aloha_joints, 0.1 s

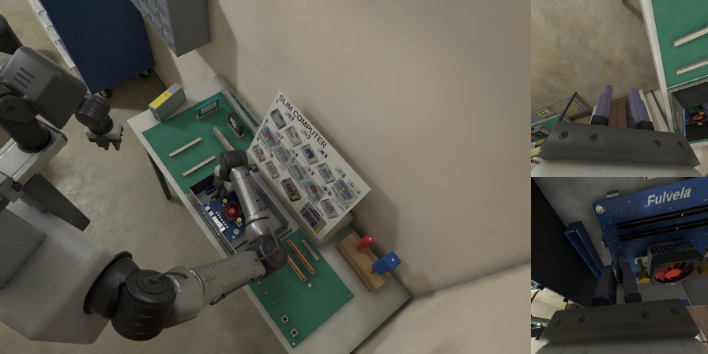R joints 44 28 -63 87 64 -93 -105, 482 -133 68, -22 10 -97, -42 -91 0, 14. L joints 98 51 -123 127 77 -65 -73, 391 230 202, 0 -1 -100, 50 -87 1, 24. Torso joints 467. Base. Camera 46 -431 1254, 42 15 -90, 47 -88 8
[1.711, 0.895, -2.155, 2.215, 1.344, -1.135, -1.278, 0.26, 0.774, 0.482, -1.105, 1.512, 1.121, -1.616, -1.839, 0.15, 0.467, 0.000, 0.000, 0.000]

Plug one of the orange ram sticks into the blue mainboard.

[1.710, 0.894, -2.155, 2.214, 1.344, -1.134, -1.278, 0.26, 0.784, 0.489, -1.099, 1.534, 1.130, -1.634, -1.826, 0.15, 0.467, 0.000, 0.000, 0.000]
